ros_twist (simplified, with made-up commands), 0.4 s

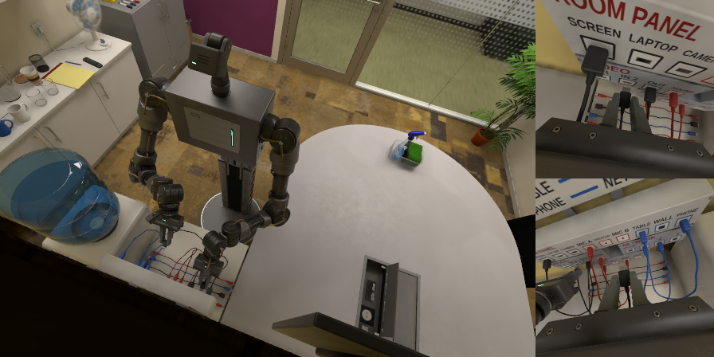R 506 -53 1101, 63 7 -77, 1 -100 -8, 19. L 585 139 985, 62 0 -79, 0 -100 0, 19. Base. Camera 702 331 2128, -52 -8 -85, -33 94 11

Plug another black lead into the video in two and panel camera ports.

right_twist: {linear: {x: 0.000, y: 0.000, z: 0.000}, angular: {x: 0.00, y: 0.00, z: 0.00}}
right_gripper: {position: 0.000}
left_twist: {linear: {x: 0.002, y: 0.002, z: 0.000}, angular: {x: 0.00, y: 0.00, z: 0.00}}
left_gripper: {position: 0.000}
cmd_vel: {linear: {x: 0.000, y: 0.000}, angular: {z: 0.000}}
